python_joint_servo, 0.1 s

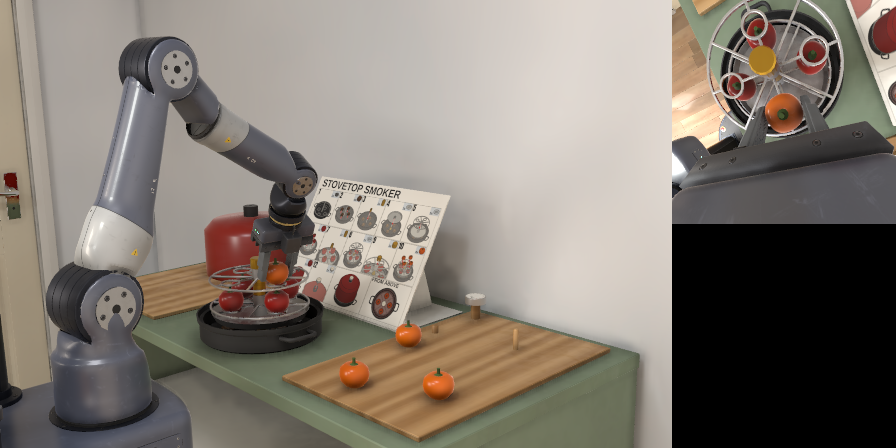R joints -6 28 93 30 56 88, 489 137 142, 7 42 -91, 99 -15 1, 48. Torso joints 512. Base. Camera -413 -1142 562, 62 75 -20, 77 -64 -3
arm.servo_j([-0.105, 0.482, 1.629, 0.518, 0.971, 1.537])
arm.gripper.move(0.048)
torso.move(0.512)
base.move(0.000, 0.000, 0.000)

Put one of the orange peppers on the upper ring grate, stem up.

arm.servo_j([-0.104, 0.481, 1.631, 0.518, 0.971, 1.536])
arm.gripper.move(0.045)
